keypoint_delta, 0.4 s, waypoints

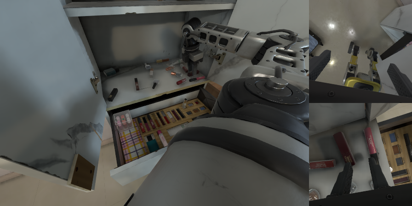R 208 296 547, 28 95 11, 32 1 -95, 32. L -371 42 13, 1 100 1, 57 -2 82, 110. Base. Head -50 45. Camera 1313, 0 71 71, 100 0 0

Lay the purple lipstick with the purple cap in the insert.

R520508532496498511514497519 L501500501498501498497498498 B500500500 E501500
